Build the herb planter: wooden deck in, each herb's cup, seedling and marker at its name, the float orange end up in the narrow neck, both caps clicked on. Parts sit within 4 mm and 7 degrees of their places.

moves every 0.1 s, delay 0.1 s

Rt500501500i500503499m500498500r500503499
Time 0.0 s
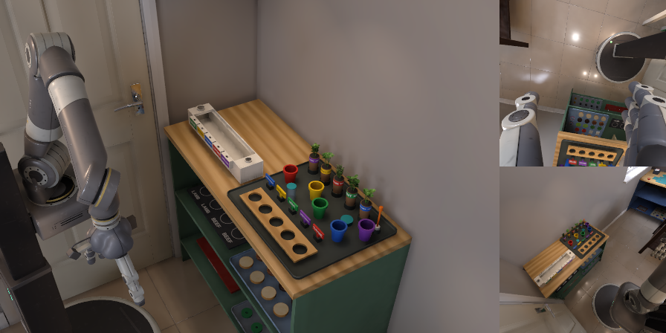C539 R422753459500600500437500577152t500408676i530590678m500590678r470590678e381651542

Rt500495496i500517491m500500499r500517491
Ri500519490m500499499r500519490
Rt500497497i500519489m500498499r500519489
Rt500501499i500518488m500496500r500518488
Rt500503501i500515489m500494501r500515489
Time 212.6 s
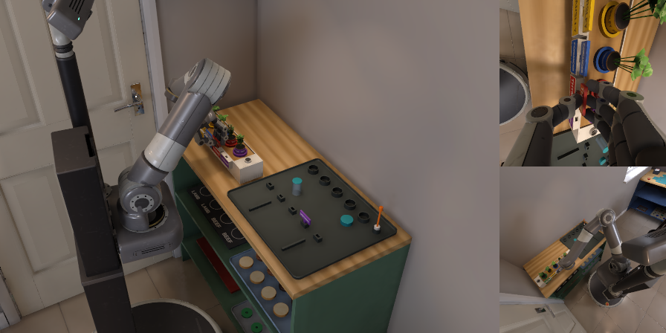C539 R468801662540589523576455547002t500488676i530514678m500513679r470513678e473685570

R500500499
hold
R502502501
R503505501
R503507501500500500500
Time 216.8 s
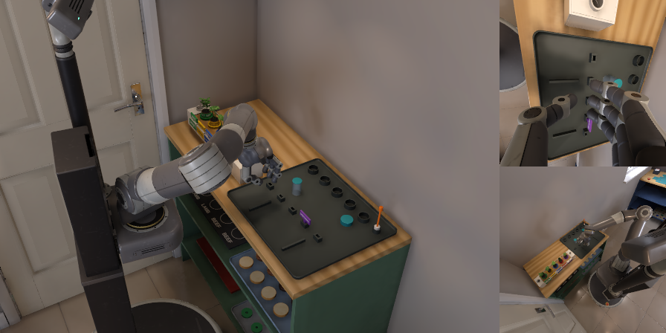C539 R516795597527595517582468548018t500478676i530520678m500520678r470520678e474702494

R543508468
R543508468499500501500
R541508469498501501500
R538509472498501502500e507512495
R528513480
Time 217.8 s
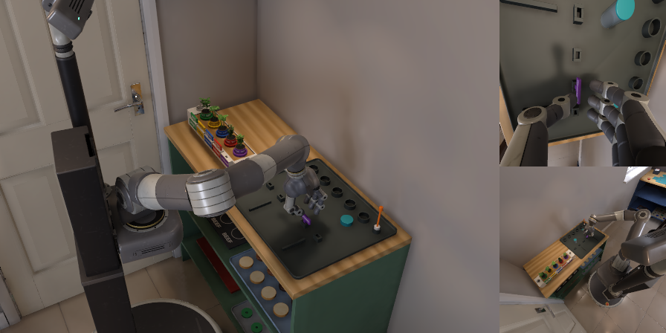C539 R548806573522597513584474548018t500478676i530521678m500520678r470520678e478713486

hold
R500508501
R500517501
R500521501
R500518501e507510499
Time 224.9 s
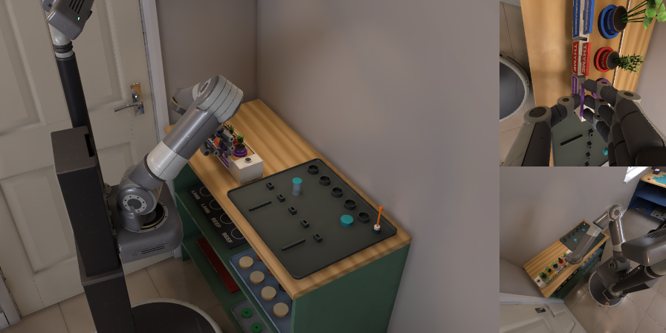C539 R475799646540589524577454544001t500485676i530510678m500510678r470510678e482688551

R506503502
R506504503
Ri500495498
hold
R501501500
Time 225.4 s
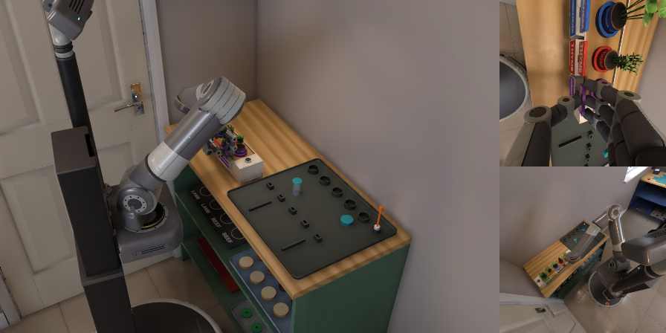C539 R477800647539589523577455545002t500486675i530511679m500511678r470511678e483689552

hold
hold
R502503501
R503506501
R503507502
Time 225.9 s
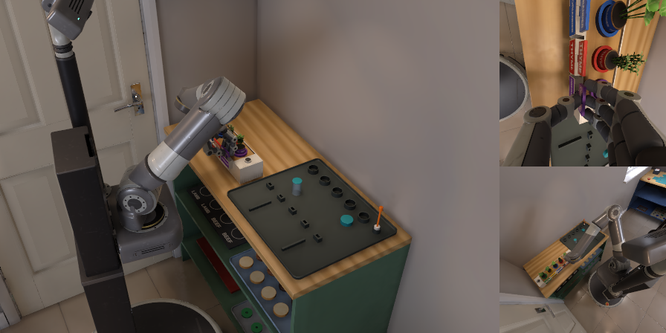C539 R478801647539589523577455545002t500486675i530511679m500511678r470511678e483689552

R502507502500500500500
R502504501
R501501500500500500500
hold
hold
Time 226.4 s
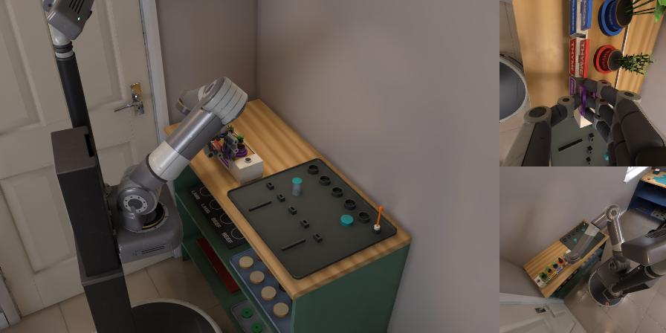C539 R478803647538590522578456545002t500486675i530511679m500512678r470511679e484691554

Rt500505498i500495498m500496499
Rt500502499i500498499m500499499r500499499
Rt500499500i500501500m500501500r500501500
Rt500498500i500502500m500502500r500502500
Rt500497500i500503500m500503500r500503500
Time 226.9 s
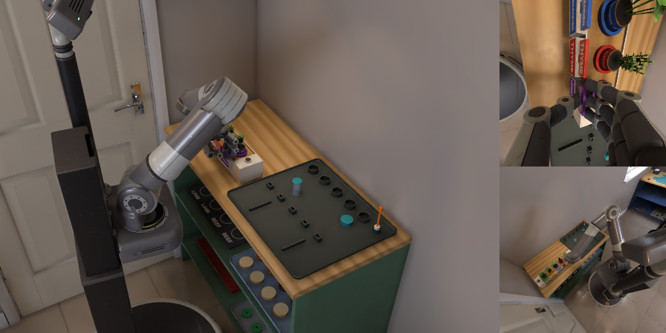C539 R479803647539589522578455545005t500485675i530513679m500513679r470513679e484691553

Rt500496500i500504500m500504500r500504500
R500500500t500493500i500507499m500505499r500506499
Rt500496500i500505499
Rt500498501
Rm500501500r500501500
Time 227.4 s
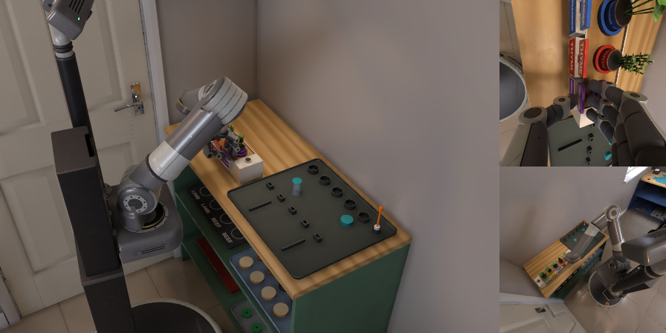C539 R479803647539589523577455545016t500479675i530519678m500518678r470519678e484691554

hold
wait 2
R499490499
R497478498
R494465496499500501500e492491481
R493457495498500503500e492492476
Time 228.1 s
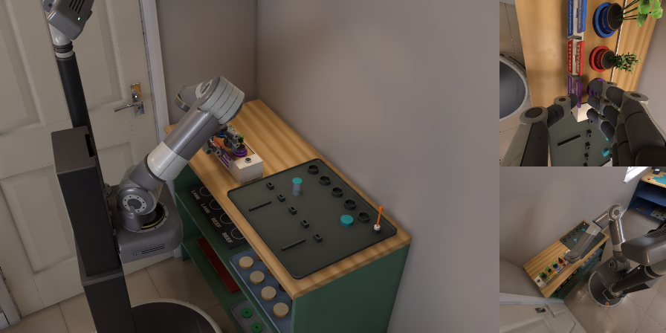C539 R478797647539589523577455545016t500479676i530519678m500519678r470519678e482689551

R499454495498500503500e491493475
R507457493498500502500e493496475
R522472487498500503500
R535489480498501504500
R543499475498501503500
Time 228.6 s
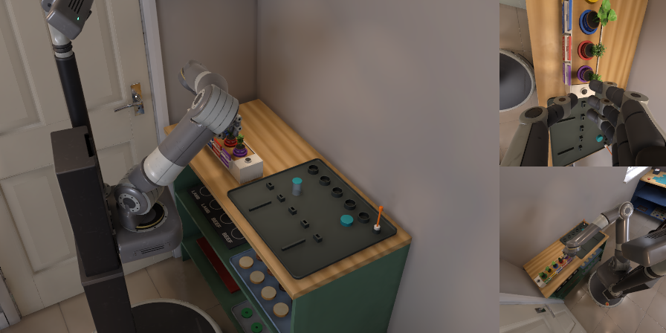C539 R483777642534592520580461546016t500479676i530519678m500519678r470519678e479687536

R545503473498500502500
R546503474498500502500e507514471
R546504474498500502500
R546505473498501502500
R545504473499501502500
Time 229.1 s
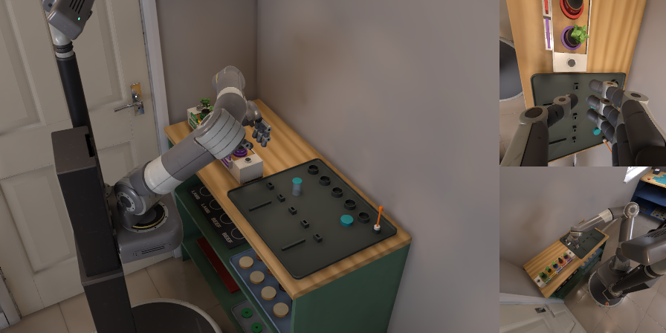C539 R508778627529594517582467547016t500479676i530519678m500519678r470519678e483694520

R545504473499500502500e503512481
R546504473498500502500e505512485
R546504474498501502500e505511489
R545504474498501502500e505510491
R545504473498500502500e505510493
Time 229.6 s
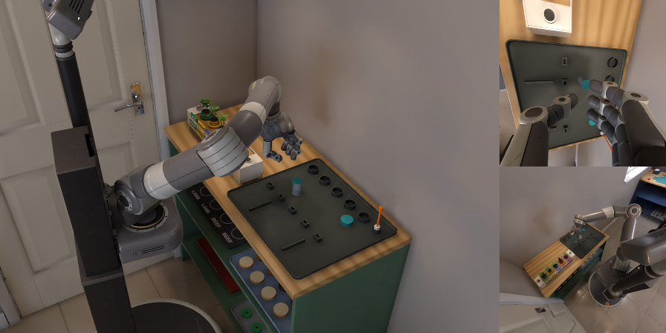C539 R533781612524596514583472548016t500479676i530519678m500519678r470519678e485700510

R545504473498500502500e506510496
R545504474498500502500e507510498
R545504475498500502500e509510500
R545504474498501502500e510510502
R545504474499501502500e511511505
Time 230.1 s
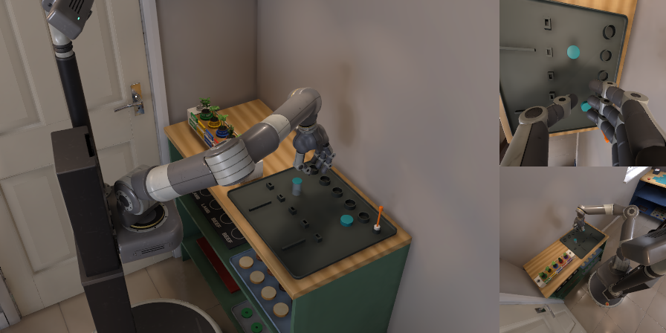C539 R558783597519598511585478549016t500479676i530519678m500519678r470519678e489707508

R545504474499500502500e512512507
R546504473498500502500e513513510
R546504474498500501500e516514513
R545504474498500501500e516514515
R545504474498501502500e517516519
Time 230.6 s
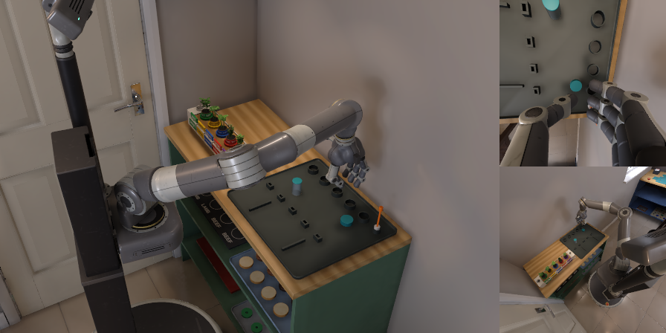C539 R585786581513599508586484549016t500479676i530519678m500519678r470519678e498716514

R545504474498501502500e518518524
R541504477498500501500e518519526
R537503479498500501500
R528505484
R518508490499500500500
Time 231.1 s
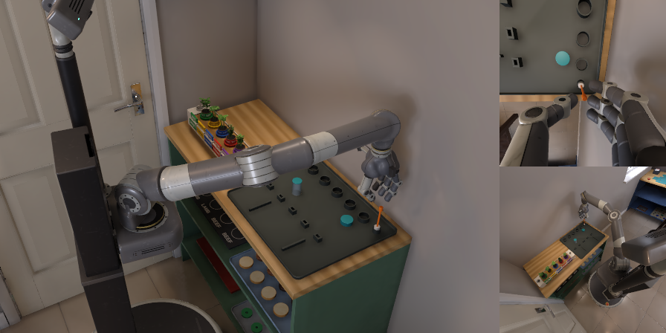C539 R606788568509599506586489549016t500479676i530519678m500519678r470519678e508726529

R509506495
hold
R500500500
hold
hold
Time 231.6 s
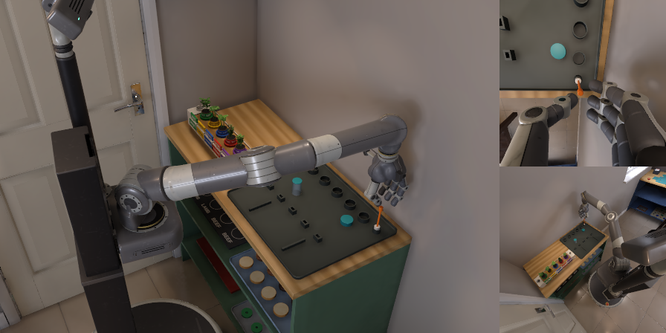C539 R608790567509599505586490549016t500479676i530519678m500519678r470519678e509728531

hold
R500509500t500498500i500501500m500502500r500501500
R500518499t500494500i500505500m500506500r500505500
R501522499
R500519499
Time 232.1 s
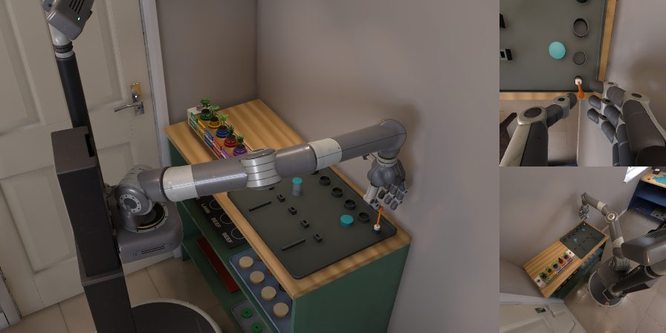C539 R609796567509599505586490549024t500475676i530523678m500523678r470523678e510730529

R500511500
R500503500
R500500500
hold
Rt500505500i500496500m500496500r500496500
Rt500506500i500495500r500495500
Ri500495500m500496500r500495500
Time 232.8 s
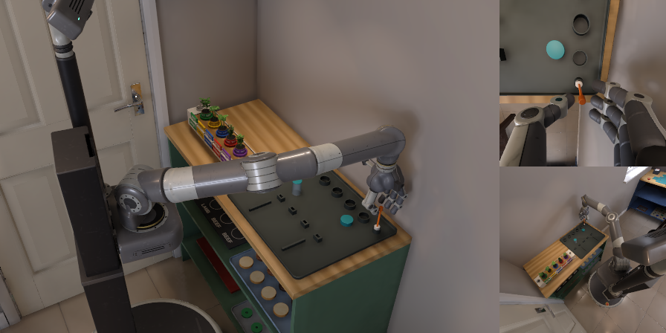C539 R609799567509599505586489549027t500474676i530524678m500524678r470524678e510732528

Rt500506500i500495500m500496500r500495500
Rt500506500i500495500m500496500r500495500
Rt500506500i500495500m500496500r500495500
Rt500506500i500495500m500496500r500495500
Rt500506500i500495500m500496500r500495500
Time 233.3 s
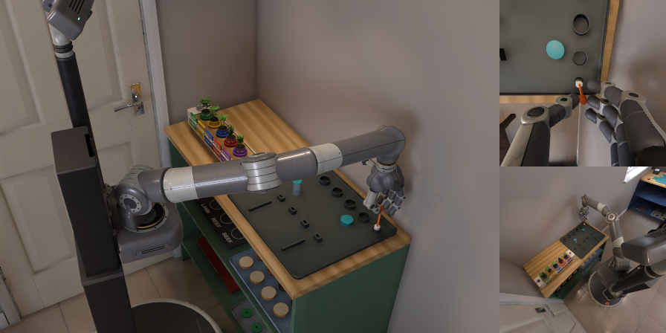C539 R609799567509599505586489549011t500483676i530515678m500518678r470515678e510732528

Rt500500499i500495500m500501500r500495500
Rt500499499i500495500r500495500
Rt500503499i500499500m500498499r500499500
Rt500506498i500500499m500496499r500499499
Rt500509498i500499499m500494499r500499499
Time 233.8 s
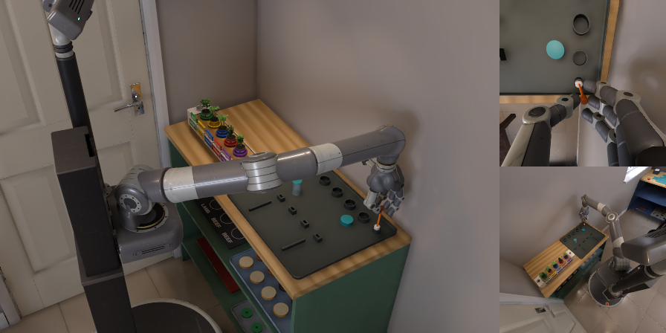C539 R609799567509599505586489549010t500485676i530510678m500518678r470510678e510732528

Rt500509497i500498499r500498499
Ri500498499m500493498r500498499
Ri500498499m500491497
hold
hold
R500488500
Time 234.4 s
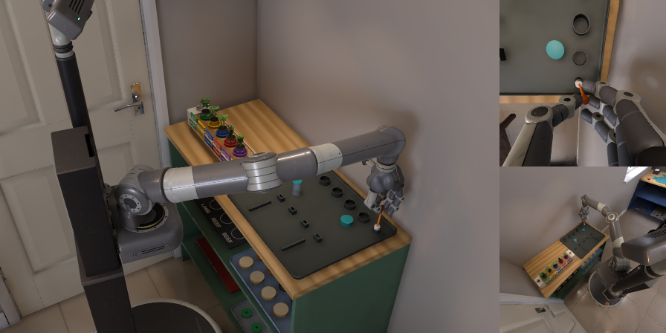C539 R609799567509599505586489549008t500488676i530507677m500519679r470507677e510732528

R498476501
R489469507500501500500e494484498
R479471514
R468478522500502500500
R459486528500503500500
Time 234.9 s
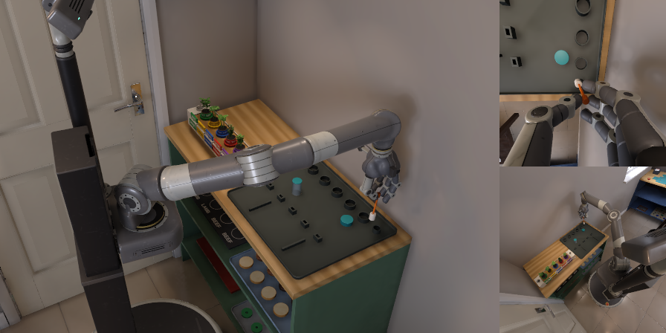C539 R603786571510599505587489548008t500488676i530507677m500519679r470507677e507724527

R455489531e484478484
R455490531500502501500e486481489
R456490530500503501500e487482493
R455490531500503501500
R455490531501502501500
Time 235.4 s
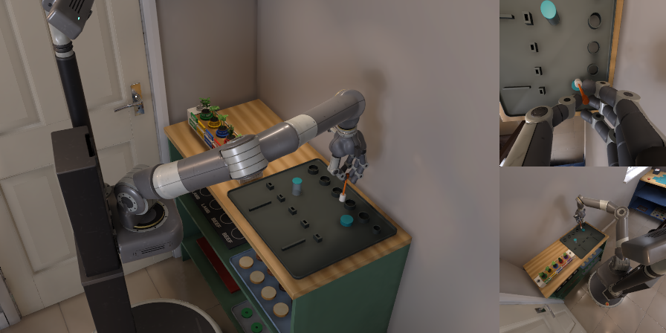C539 R575780590511599504590489543008t500488676i530507677m500519679r470507677e496709519

R456489530501502501500e489485500
R456489530500502501500e491487503
R456490531500502501500e491487506
R455490531500503501500e492487507
R455489530500503501500e493488508
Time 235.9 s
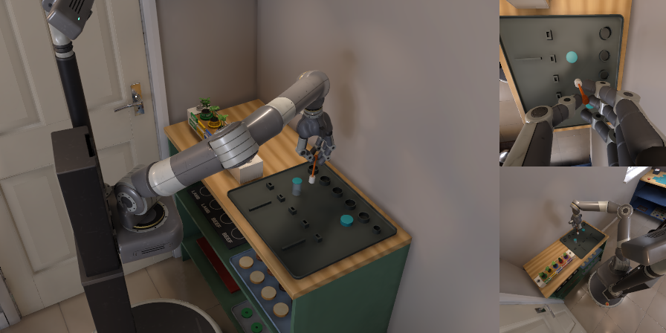C539 R553775605511599504591489540008t500488676i530507677m500519679r470507677e491703520

R456489531501502501500
R456490531501502501500
R456489531500502501500
R456489530500502501500e495491516
R456490531500503501500e497493517
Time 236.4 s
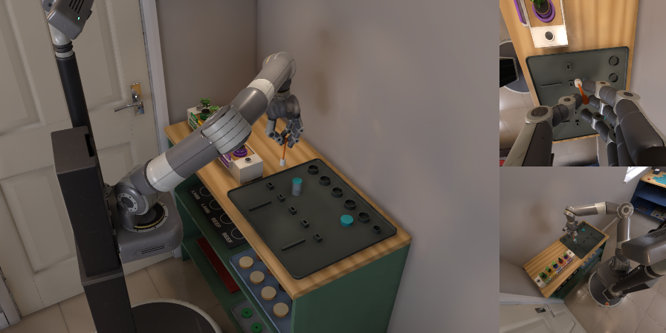C539 R526768624510599503593489535008t500488676i530507677m500519679r470507677e486694528

R456491530500503501500e496492519
R456492530500503500500e495492521
R458497529501503500500e497494521
R467511523e503500518
R477524516e509506514
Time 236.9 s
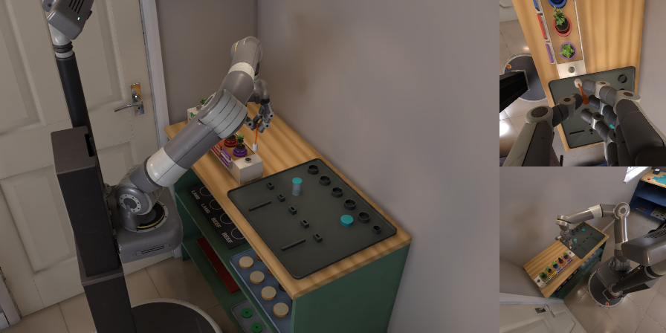C539 R503767639511599503595489530008t500488676i530507677m500519679r470507677e485691539

R488528509e510510508
R495525503e509509503
R499514500
hold
R500500499
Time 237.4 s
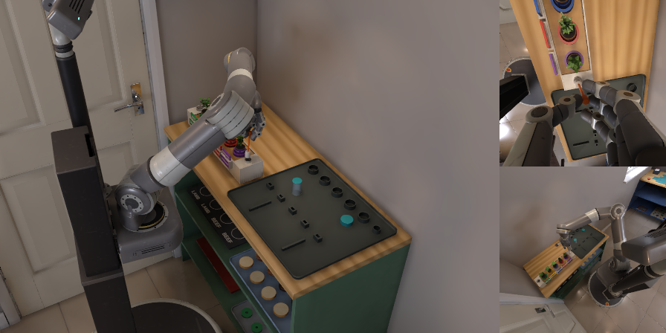C539 R500777642510599503595489530008t500488676i530507677m500519679r470507677e488694542

hold
hold
hold
hold
R499504499501500498500
R498508498501500497500
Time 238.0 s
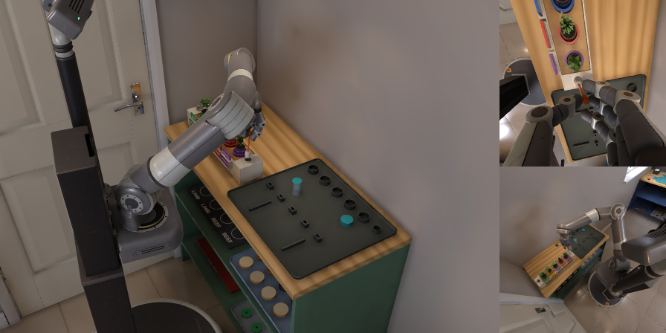C539 R500778641511599504595488530008t500488676i530507677m500519679r470507677e488694541

R498509498501500498500t500506498m500490496
R500509500
R501506500
R500502500
hold
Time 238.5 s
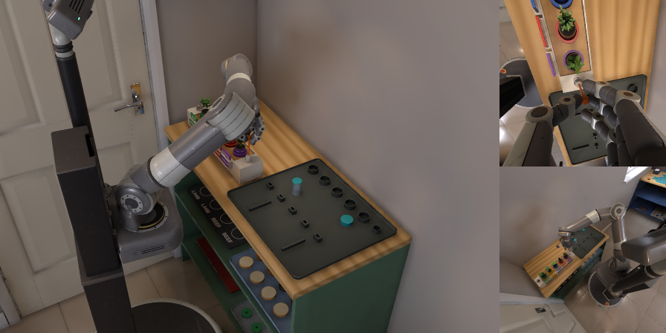C539 R500782641513599505595486530008t500487676i530507677m500519678r470507677e489695541

hold
R500508500
R500517500
R500524500e510511503
R500528500e512513503
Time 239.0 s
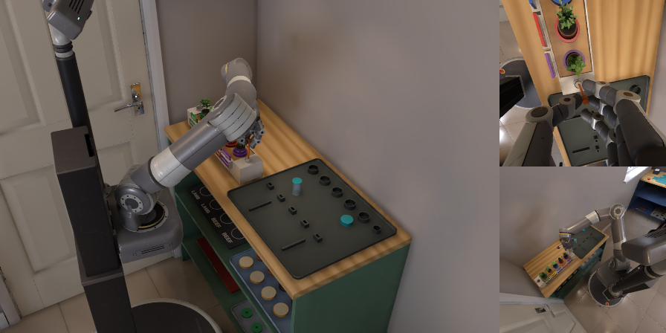C539 R500788641513599505595486530008t500487676i530507677m500519678r470507677e491697542

R501526500e510511504
R500522500
R500516499
R500510499
R500505499
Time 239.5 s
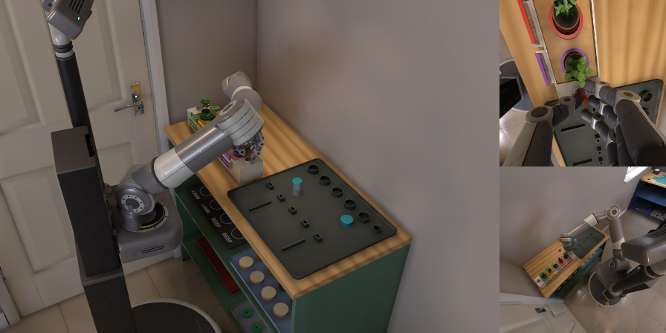C539 R500799641513599505595486530008t500487676i530507677m500519678r470507677e495701543

hold
R500500500
hold
Rt500504498m500493498
Rt500501499m500497499
Rt500499500i500501500m500501500r500501500
Rt500498500i500503500m500502500r500503500
Rt500497500i500504500m500503500r500504500
Rt500495500i500505500m500504500r500505500
Rt500487500i500514501m500511500r500514501
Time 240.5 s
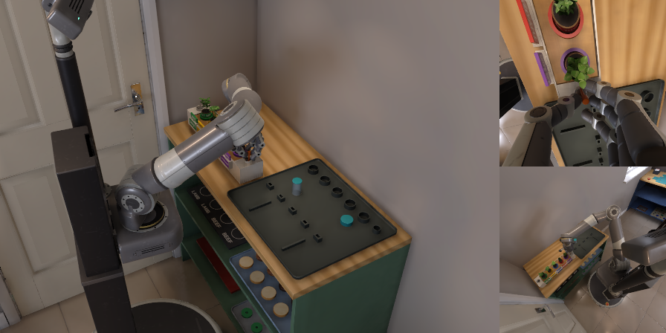C539 R500799641513599505595486530013t500485676i530510676m500522679r470510677e495701543

Ri500514501m500508499r500514501
Ri500511501m500503499r500511501
Rm500497500
hold
Rr500501500
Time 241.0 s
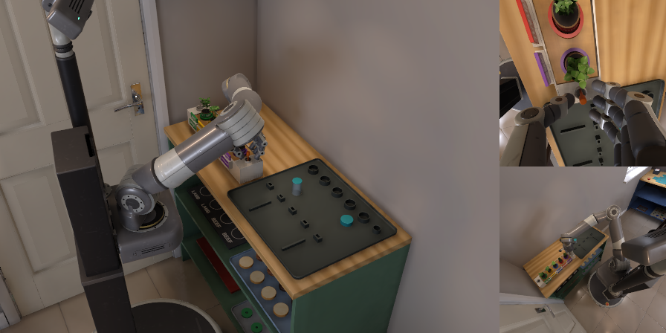C539 R500799641513599505595486530031t500473676i530524678m500528678r470524678e495701543

hold
hold
R500489500t500492500i500509501m500508500r500509501
R502478499t500490500i500511501m500510500r500510501
R509476494500499501500i500509500r500509500
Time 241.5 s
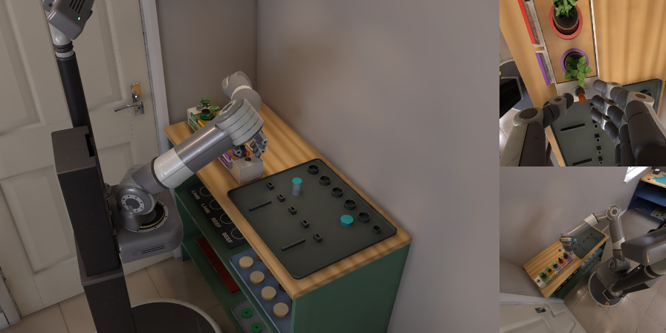C539 R500796641513599505594486530036t500469676i530529678m500529679r470529678e494701543

R519481490499497501500e497498487
R532492484499496502500e503505484
R539504479499495502500i500501500e506510483
R544510476498494502500e508512484
R546510476498494502500e508513486
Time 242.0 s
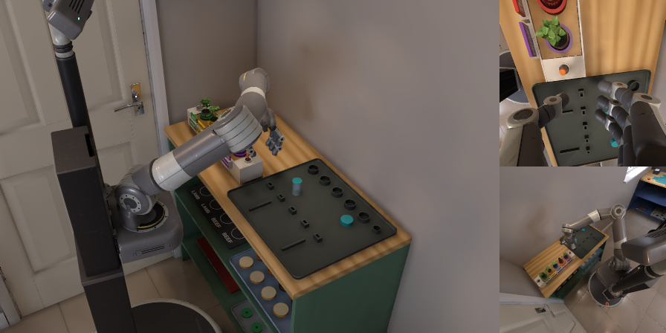C539 R517792631509600504592490538050t500463676i530535678m500536679r470535678e495702533

R547510476499494502500
R546510475499494502500
R544510476498494502500
R538512480498494502500e509514497
R525517487e509514498
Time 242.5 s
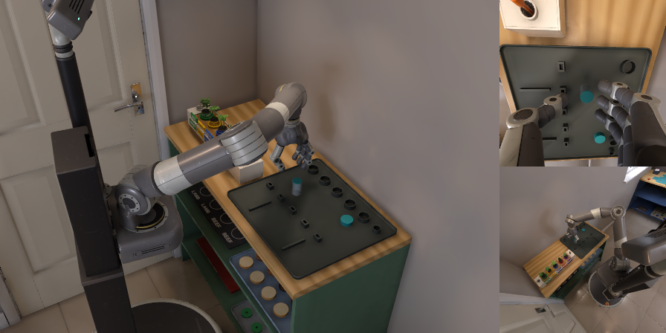C539 R542798618503600502587496549050t500463676i530535678m500536679r470535678e499709529

R512519493e507511498
R503512498
hold
R500500500
R500500500500500500500
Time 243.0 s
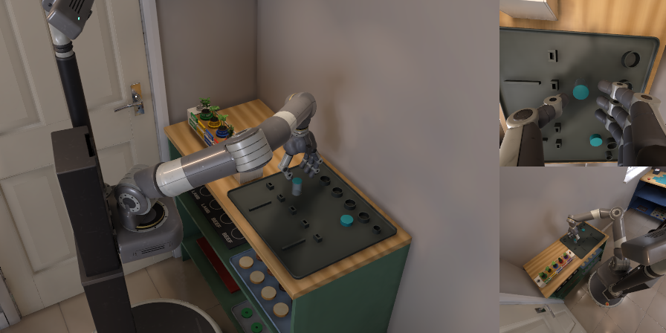C539 R545803617504600502587496549050t500463676i530535678m500536679r470535678e501713528

hold
hold
hold
R499509500
R499519500
R499523500
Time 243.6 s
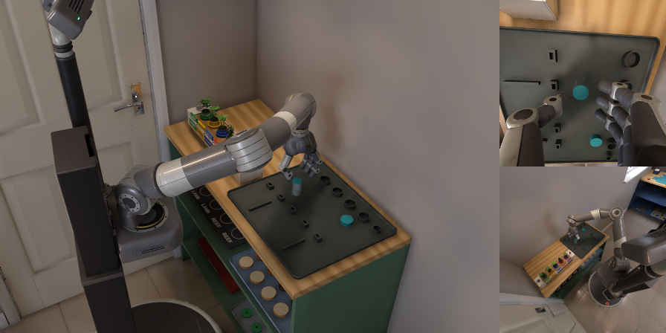C539 R545806617504600502587496549050t500463676i530535678m500536679r470535678e502714528

R500520499
R500511500
hold
R499500500
hold
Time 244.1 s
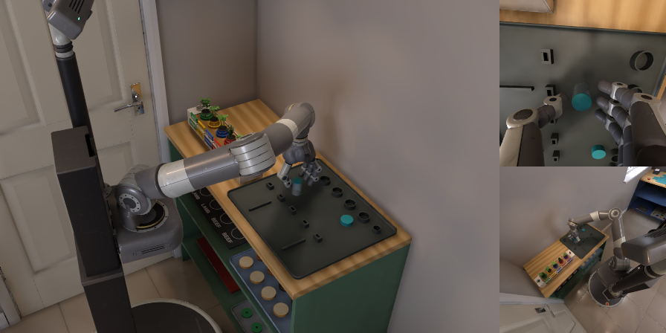C539 R544813617504600502587496549050t500463676i530535678m500536679r470535678e503716529

Rt500505500i500496500m500495500r500496500
Rt500512500i500488500m500488500r500488500
Rt500503499i500499500m500498499r500499500
Rt500503500i500498500m500497500r500498500
Rt500501500i500499500m500499500r500499500
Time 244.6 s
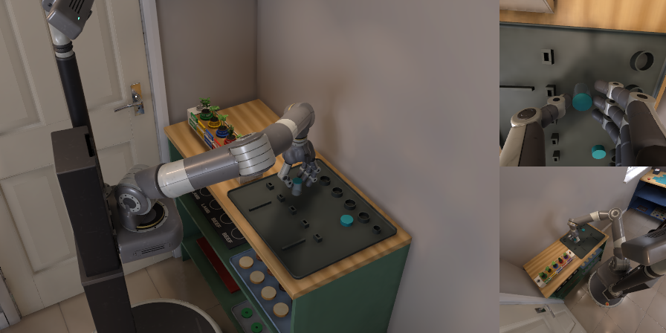C539 R544813617504600502587496549035t500470676i530528678m500528678r470529678e503716528

Rt500506499i500496499m500495499r500495499
Rt500503500i500497500m500496500r500497500
Rt500501500i500499500m500499500r500499500
Rt500503499i500499500m500498499r500499500
Rt500507498i500497499m500496499r500497499
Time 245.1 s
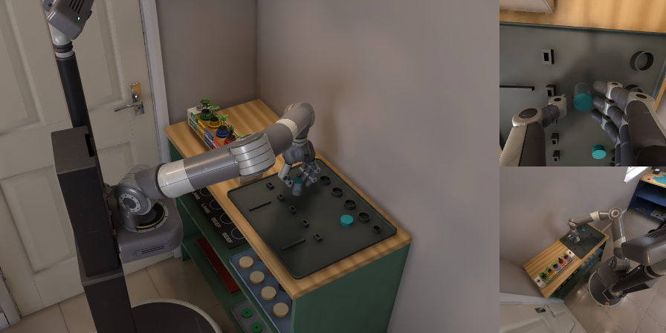C539 R544813617504600502587496549033t500471676i530527678m500528678r470527678e503716528

Rt500509497i500496499m500494498r500496499
hold
Rt500507498i500497499m500492498r500497499
Ri500498500m500491498
hold
R500498500r500499500
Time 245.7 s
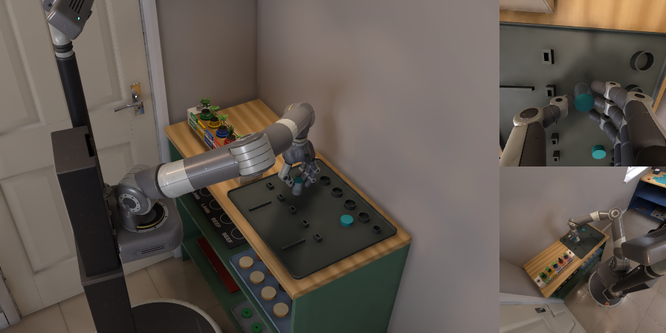C539 R544813617504600502587496549031t500474675i530523677m500528678r470523677e503716528

R499490500i500499500e498498498
R497481502e495493498
R488475507500503500500e492486502
R478472512500507500500e490482505
R469473517500510500500e490482507
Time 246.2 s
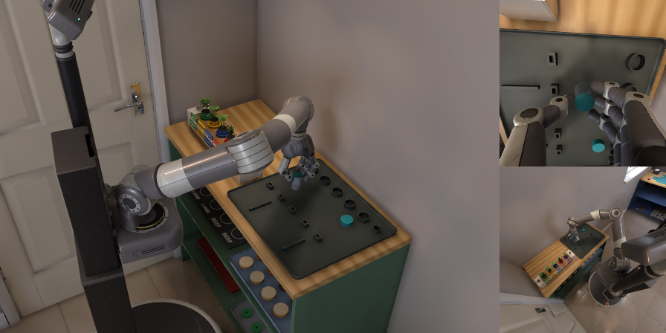C539 R541804619504600502589496546030t500475675i530522677m500529678r470522676e500711529

R464475519500511500500e490482510
R462476521499512500500e490483512
R462476521500512500500e491484514
R462477521500512501500e490484514
R462476520500512501500e490485515
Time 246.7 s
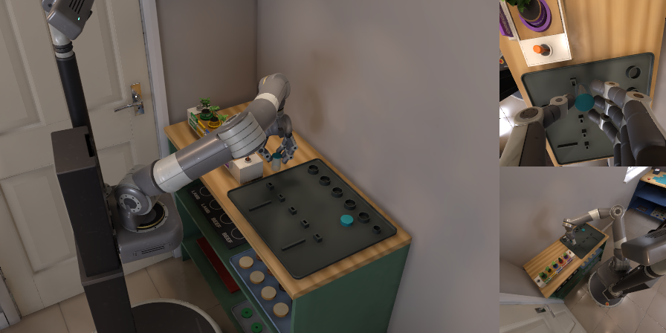C539 R521790630505600501597495526030t500475675i530522677m500529678r470522676e494701535

R462477521500511501500e490486515
R465479519500511500500e490487515
R472484516500510500500
R479491511500507501500t500506499m500490498
R487503507500504501500
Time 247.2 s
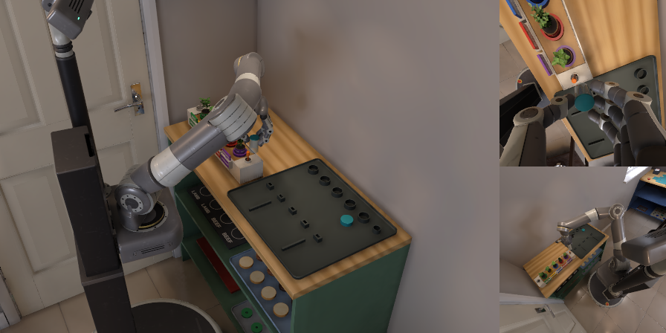C539 R502780640505600500600495505030t500475675i530522677m500529678r470522676e489695543

R493512504
R497510502
Rt500507498i500499500m500489497r500499500
hold
hold
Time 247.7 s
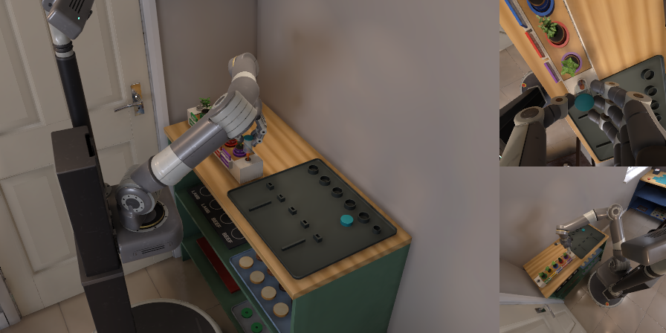C539 R499783641504600499600496503030t500474675i530521677m500528679r470522676e490696545

hold
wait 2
R500509500500500499500
R499519500500500498500e506507501
R499523501500500498500
R499521501501500498500
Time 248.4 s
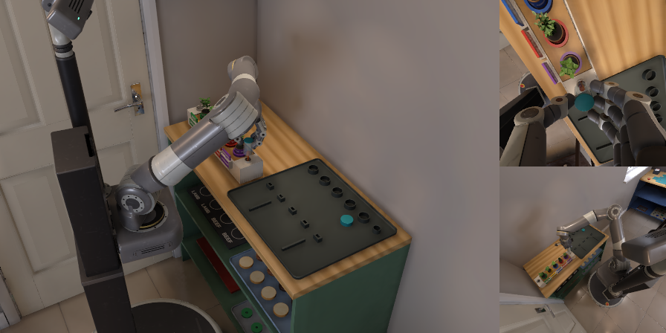C539 R499787641506600500600494503030t500475675i530521677m500528679r470521676e491697545

R499516500
R500512499500500499500
R500506500
hold
hold
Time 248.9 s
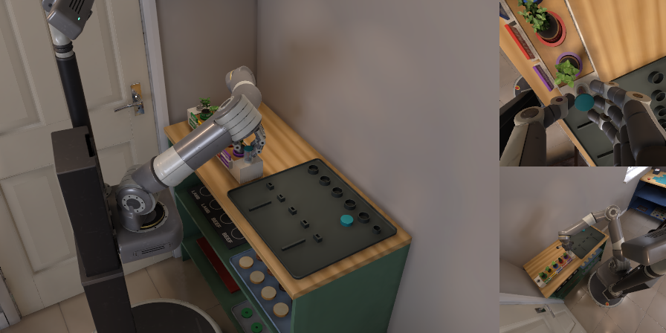C539 R499795642508600500600492503030t500474675i530521677m500528679r470521676e493699546

hold
Rt500505499m500491498
Rt500502499m500497499
Rt500499500i500501500m500501500r500501500
Rt500498500i500503500m500502500r500502500
Rt500497500i500504500m500503500r500504500
Rt500496500i500505500m500504500r500505500
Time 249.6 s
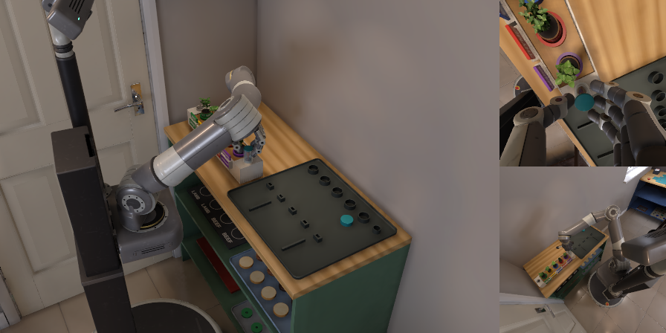C539 R499795641508600500600492503033t500473675i530522677m500530679r470522676e493699546

Rt500496500i500504500m500503500
Ri500505501m500499500r500504501
R501499500t500498500i500504501r500504501
R501494499500500502500t500498500m500498499
R502489499500500505500i500502500r500503501
